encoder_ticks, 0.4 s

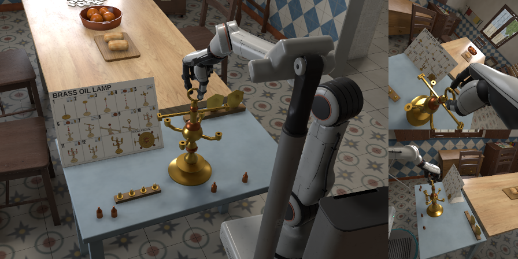R joints -18 -9 106 -16 55 -16, 553 177 1128, -1 -5 -100, 94 34 -2, 8, tips 21 44 178, 30 88 178, 8 57 91, -14 54 84, -30 54 77. Torso joints 462. Camera -686 578 1975, 75 -24 -62, -27 -96 5
1843,1947,3258,1871,2669,1861,8,21,44,178,30,88,178,8,57,91,-14,54,84,-30,54,77,462

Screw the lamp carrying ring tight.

1898,1972,3233,2044,2708,1520,6,18,46,176,30,88,179,8,57,91,-14,54,84,-29,54,77,462
